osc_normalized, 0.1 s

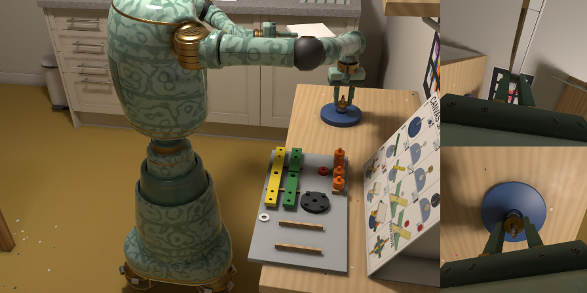R 571 -249 60, -1 1 -100, -94 34 1, 35. L 539 73 175, 94 -35 -3, 3 0 100, 15. Base. Camera -225 -1453 870, 23 79 -57, 95 -31 -5

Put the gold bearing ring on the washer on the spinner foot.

[0.002, 0.000, -0.021, 0.000, 0.000, 0.000, 0.56, 0.000, 0.000, 0.000, 0.000, 0.000, 0.000, 0.87, 0.000, 0.000, 0.000]
